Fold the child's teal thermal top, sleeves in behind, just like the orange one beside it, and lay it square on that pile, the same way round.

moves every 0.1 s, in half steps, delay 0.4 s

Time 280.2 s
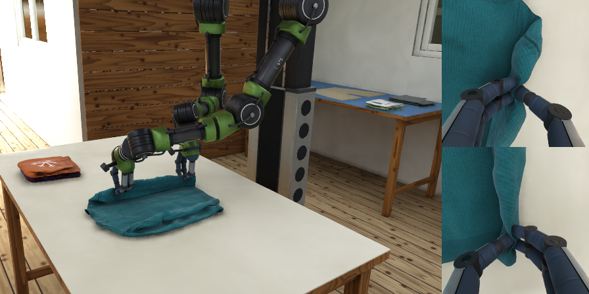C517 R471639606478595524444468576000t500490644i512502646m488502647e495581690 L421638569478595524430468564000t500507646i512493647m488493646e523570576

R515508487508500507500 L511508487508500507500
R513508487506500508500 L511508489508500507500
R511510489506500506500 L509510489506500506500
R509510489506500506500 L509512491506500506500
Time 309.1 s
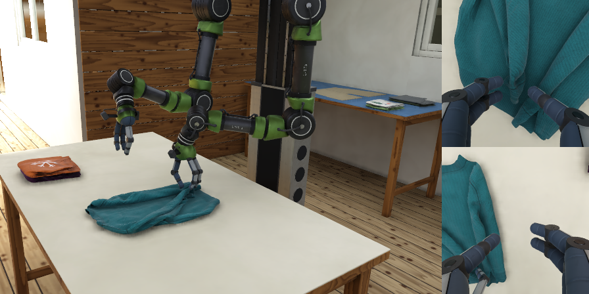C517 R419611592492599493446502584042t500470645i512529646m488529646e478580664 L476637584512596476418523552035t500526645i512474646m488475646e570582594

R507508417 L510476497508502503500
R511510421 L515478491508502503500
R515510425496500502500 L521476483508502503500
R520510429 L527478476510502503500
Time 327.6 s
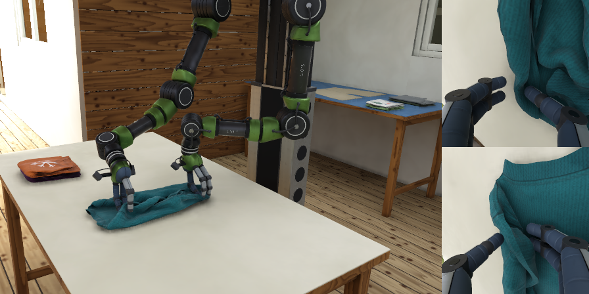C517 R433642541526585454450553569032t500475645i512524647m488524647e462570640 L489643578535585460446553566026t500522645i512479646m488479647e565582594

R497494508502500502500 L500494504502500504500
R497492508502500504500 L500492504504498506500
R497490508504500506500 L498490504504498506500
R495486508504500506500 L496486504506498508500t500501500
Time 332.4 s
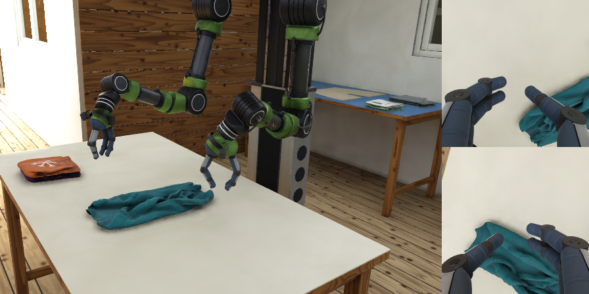C517 R403611580493600494531508595032t500475645i512524647m488524647e473579658 L505613527500600500400500506026t500522646i512479646m488479647e567582595

L501500512500504500500
L499500522500508500500i500497500
L496502534500512502500m500499500
L495502542500514502500
L493504549500516502500
L493506555502518502500
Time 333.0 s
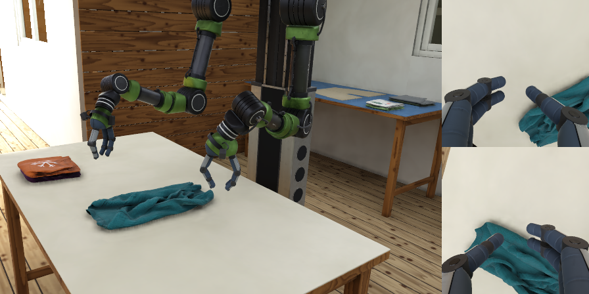C517 R403610580493600494531508595032t500475645i512524647m488524647e473579658 L505613527500600500400500506030t500524646i512477647m488477647e567582596

L492508559502522502500
L490512563502524502500
L488514565502526502500
L488516565502526502500
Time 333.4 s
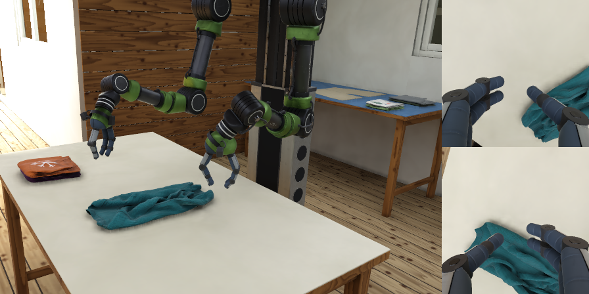C517 R403610580493600494531508595032t500475645i512524647m488524647e473579658 L504614535499600500401499515032t500525646i512476647m488476647e571582600

L488518565502528502500
L488520561500528502500
L488522559502526502500
L487524555502524502500
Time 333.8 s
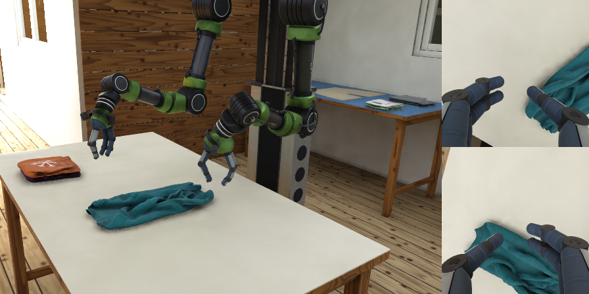C517 R403610580493600494531508595032t500475645i512524647m488524647e473579658 L502616545499600501404498528032t500525646i512476647m488476647e575581603

L487524551502522504500
L489526547500522504500
L491528543500520502500
L490530539500518502500
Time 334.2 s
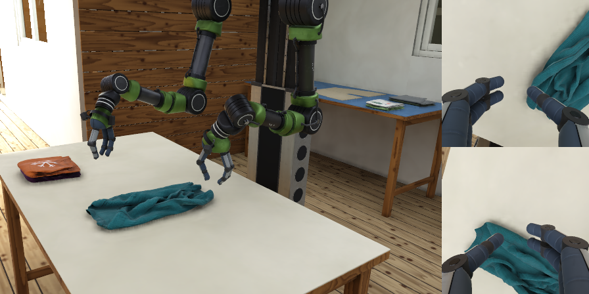C517 R403610580493600494531508595032t500475645i512524647m488524647e473579658 L500619554498600502409498542032t500525646i512476647m488476647e577581605

L492528533502514502500
L492524527502512502500
L493522522502512502500
L495518518500510502500
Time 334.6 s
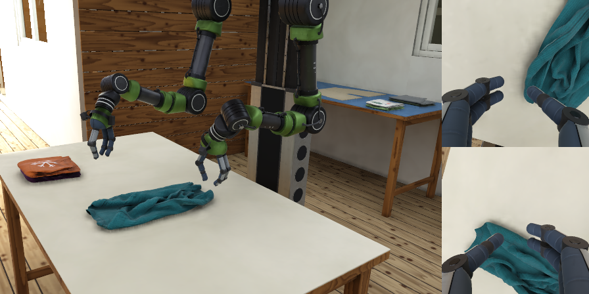C517 R403610580493600494531508595032t500475645i512524647m488524647e473579658 L497624563497600503416496554032t500525646i512476647m488476647e581580605

hold
hold
hold
hold
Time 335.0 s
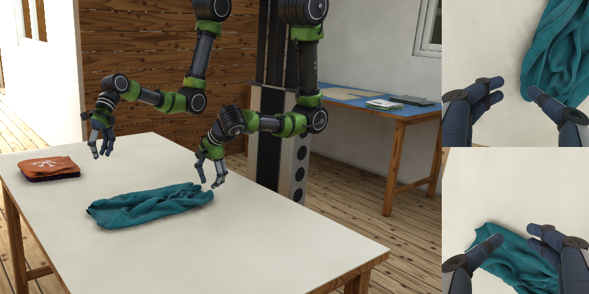C517 R403610580493600494531508595032t500475645i512524647m488524647e473579658 L496628567497600504420495560032t500525646i512476647m488476647e582580605

L500506500
L500512500500498500500
L500520500
L500524500502496500500
L500530500502496500500
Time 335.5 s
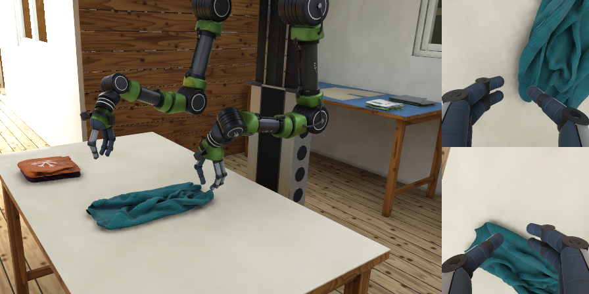C517 R403610580493600494531508595032t500475645i512524647m488524647e473579658 L496629568496600504422495562032t500525646i512476647m488476647e582580605

L500534500502494500500
L500536500
L498536500500494500500
L498534500
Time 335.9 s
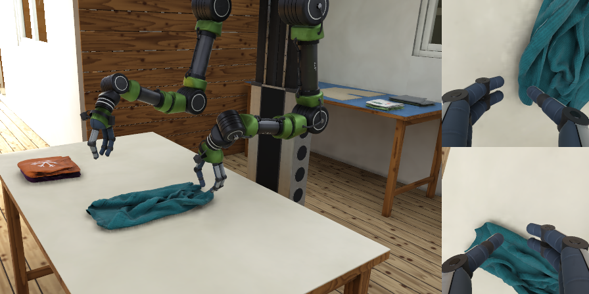C517 R403610580493600494531508595032t500475645i512524647m488524647e473579658 L495633568496600504421494561032t500525646i512476647m488476647e582580605

L498532500500496502500
L500526500502496502500
L500520500
L502512500
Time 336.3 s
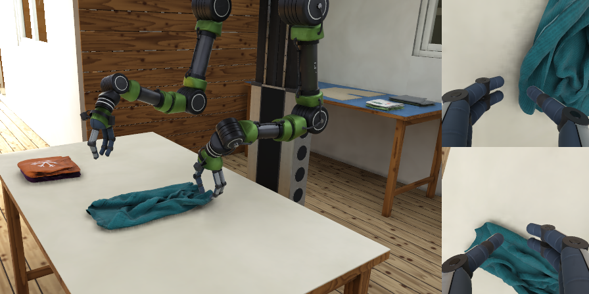C517 R403610580493600494531508595032t500475645i512524647m488524647e473579658 L495639568496600505419494558032t500525646i512476647m488476647e582580605

hold
hold
hold
L500500502
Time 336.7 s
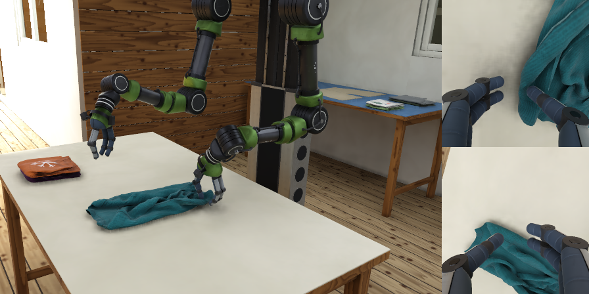C517 R403610580493600494531508595032t500475645i512524647m488524647e473579658 L495644568496600506418493556032t500525646i512476647m488476647e581580605

L500502502
hold
L502504502
hold
L502504502
L500504500
